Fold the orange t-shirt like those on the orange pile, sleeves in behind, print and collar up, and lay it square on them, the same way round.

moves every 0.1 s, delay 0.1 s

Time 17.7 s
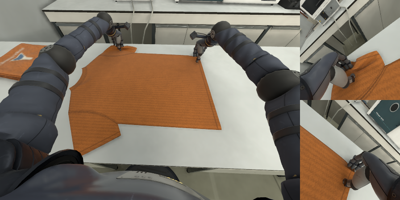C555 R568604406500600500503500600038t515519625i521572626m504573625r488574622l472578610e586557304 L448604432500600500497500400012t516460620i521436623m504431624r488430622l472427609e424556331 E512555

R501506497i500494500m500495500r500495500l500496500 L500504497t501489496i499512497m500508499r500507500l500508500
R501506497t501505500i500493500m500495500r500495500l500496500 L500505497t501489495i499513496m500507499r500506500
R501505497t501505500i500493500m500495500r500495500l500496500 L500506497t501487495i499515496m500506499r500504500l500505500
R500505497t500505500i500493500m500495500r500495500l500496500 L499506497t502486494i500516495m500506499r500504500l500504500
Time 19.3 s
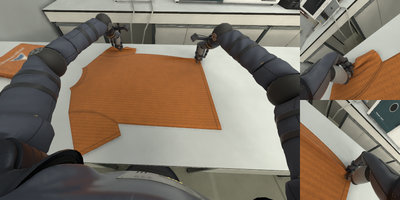C555 R568604401500600501503499600001t515534625i521550626m504551626r488547622l472553610e592558301 L449604428500600501497501400000t517453620i520441626m504445624r488448622l472446610e417557329 E512555

Rt505540480i498478489m501489494 Lt503477488r500501500
Ll500501500
Lr500501500
Lm501509496r500501500l500501500
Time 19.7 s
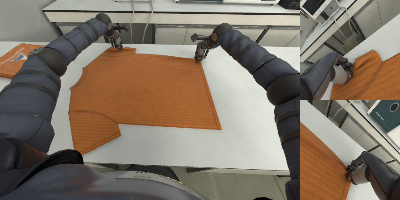C555 R568604401500600500503500600000t515537625i521551626m503551626r488546622l473549610e592558301 L448604428500600501497501400000t517453621i521441626m503446625r488449622l472447610e417557329 E512555

Lt503476487i499523490
Lr500501500
hold
L499506501l501501500
hold
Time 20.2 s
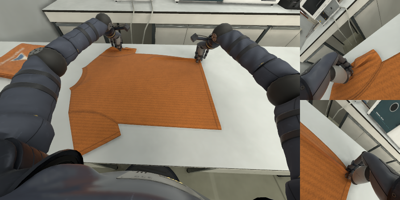C555 R568604401500600500503500600000t515537625i521552626m503551626r488546622l473549610e592558301 L449604428500600501496501400000t515452621i517440626m503446625r488450622l472448610e417557329 E512555

Lr500501500
Lm501509496
Li504524490
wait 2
Lt502477487i502525490l500501500
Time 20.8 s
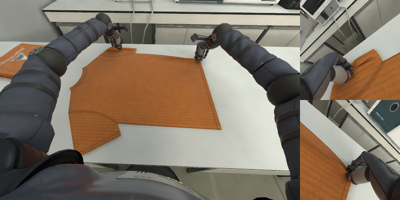C555 R568604401500600500503500600000t515537625i521552626m503551626r488546622l473549610e593558301 L448604428500600501497501400000t518451620i517440626m504448624r488451622l473449610e417557329 E512555

Li502525490
L501506500499500500500m501506497r500501500
hold
L500507501i497526489
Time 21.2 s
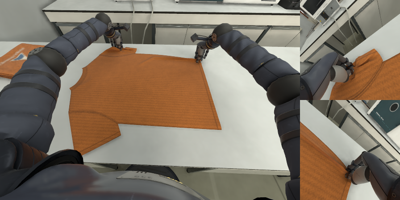C555 R568604401500600500503500600000t515537625i521552626m503551626r488546622l473549610e593558301 L448604428500600501497501400000t520449620i522440627m504452623r488451622l473450610e417557329 E512555

Lt500478487
hold
hold
Li498526489
hold
Ll500501500
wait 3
R501504501500501500500 L499503499
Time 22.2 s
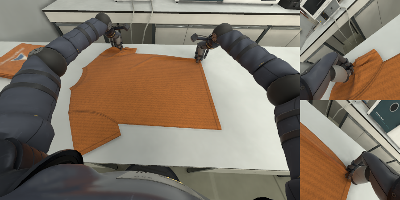C555 R568604401500600500503500600000t515537625i521552626m503551626r488546622l473549610e593558301 L448604428500600501497501400000t519449620i521440627m505452623r488452622l473451610e417557329 E512555

R501502500501501500500 L499500497
R501499499502500500500 L499496497500500500500
R501497497503500500500 L499491496501500500500
R501496496503500500500 L499488494502500500500
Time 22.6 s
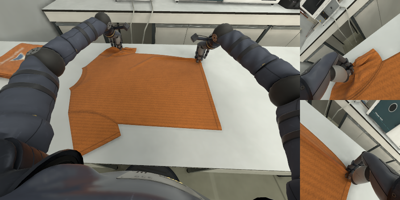C555 R568603400500600502503498600000t515537625i521552626m503551626r488546622l473549610e594558299 L448603426500600501497501400000t519449620i521440627m505452623r488452622l473451610e415557328 E512555

R501495496504500500500i497476488 L500487493
R500494496504500500500 L499488493501500500500
R500495496504500500500 L500487493501500500500
R500495496504500500500 L499487492502500500500
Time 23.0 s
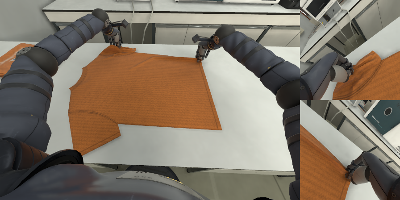C555 R568601399500600507503493600000t515537625i522552626m503551626r488546622l473549610e598559297 L448598424500600503497503400000t519449620i521440627m505452623r488452622l473451610e411555326 E512555

R500496495504500500500 L500487491502500499500
R499496495504500500500 L499487489503500499500
R500497495504500500500 L499487488504500500500
R499497495504500500500 L499488487504500500500
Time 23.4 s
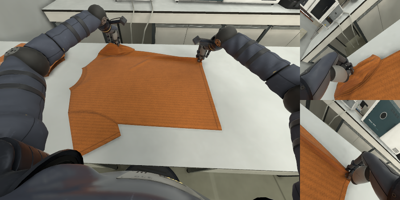C555 R568599397501599513503487599000t515537625i522552626m503551626r488546622l473549610e602559294 L448592420501600506497506400000t519449620i521440627m505452623r488452622l473451610e405554324 E512555

R500497495504500500500 L500488486504500500500
R500498495505500500500 L500488486505500500500
R500498494505500500500 L500488486506500500500e484494490
R500498494504500500500e508500493 L500488486506500500500e485495490
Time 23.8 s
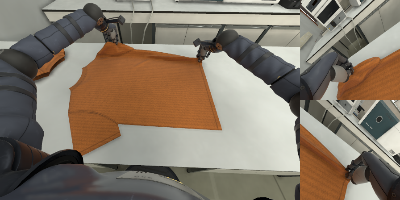C555 R568598395501598520503480598000t515537625i522552626m503551626r488546622l473549610e606560291 L447587415500599514497514401000t519449620i521440627m505452623r488452622l473451610e398553320 E512555

R500498495504500500500 L499488487506500499500
R500498496504500500500 L499490487505500499500
R499500495504500500500 L500491486505500500500
R500499495504500500500 L500492486505500500500
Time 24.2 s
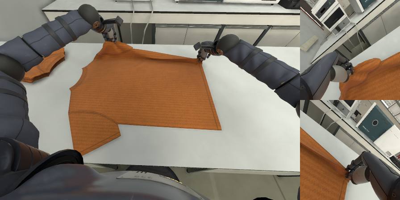C555 R568597394501597526503474597000t515537625i522552626m503551626r488546622l473549610e609561288 L447582409501597522497522403000t519449620i521440627m505452623r488452622l473451610e392552315 E512555

R501500495504500500500 L500494486505500500500
R500499495504500500500 L500495487505500500500
R500499496504500500500 L499496487504500500500
R500500496503500500500 L499496487504500500500m500504498
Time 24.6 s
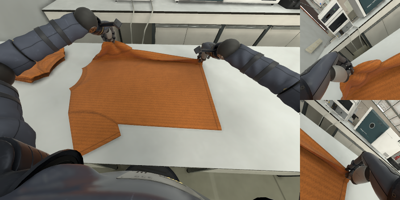C555 R568597392501595532503468595000t515537625i522552626m503551626r488546622l473549610e611563285 L447579404501595530497530405000t519449620i521440627m505452623r488452622l473451610e387552311 E512555

R500501496503500500500 L500497488504500500500
R500500497 L500498490503500499500
R500500497502500500500 L500498491502500500500r500501500
Li498526489
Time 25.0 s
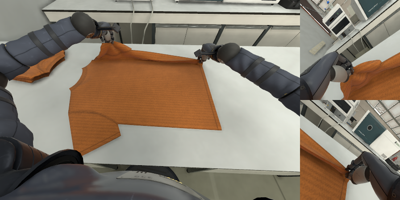C555 R568597390501593536503464593000t515537625i522552626m503551626r488546622l473549610e613564283 L447578399501593535498535407000t519450620i521441627m504453623r488452622l473451610e384553307 E512555

L500500498
hold
Lm501504498
hold
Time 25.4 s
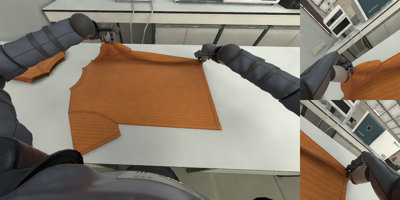C555 R568597390501593537503463593000t515537625i522552626m503551626r488546622l473549610e613565283 L447577397501593536497536407000t520450620i522441627m504453623r488453622l473451610e383553307 E512555

hold
L500500500501500500500t500477486
R500499500501500500500 L500498499
R500497499503500499500 L499496497502500499500
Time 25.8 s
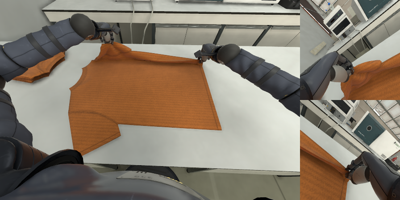C555 R568597390501593537503463593000t515537625i522552626m503551626r488546622l473549610e613565283 L447577397501593537497537407000t520450620i522441627m505453623r488453622l473451610e383553307 E512555

R500496497504500499500 L499493495504500499500
R500496497505500500500 L499492493505501500500
R501496497506500500500 L499491492505501500500
R501496496506500500500 L499491492505500500500
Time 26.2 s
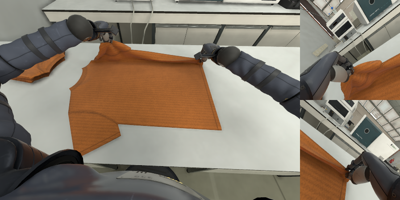C555 R568595389501590543503457590000t515538625i522552626m503551626r488546622l473549610e614566281 L447574395501591542497542409000t520450621i522441627m505453623r488453622l473451610e381553305 E512555

R501496496507500500500 L499492491506500500500
R501497496507500500500 L498495490506500500500
R501498495507500499500 L498497488506500499500
R501499495508500499500 L498499488506500499500
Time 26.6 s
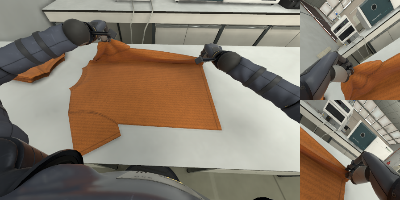C555 R568594388502586551503449586000t515538625i522552626m503551626r488546622l473549610e616569278 L446571392502587549497550413000t520450621i522441627m505453623r488453622l473451610e378553301 E512555

R501500494508500500500 L499501487506500500500
R501501494507500500500 L499501486505500500500
R500501494507500500500e503508492 L499501486505500500500
R500500494507500500500 L498501487505500500500
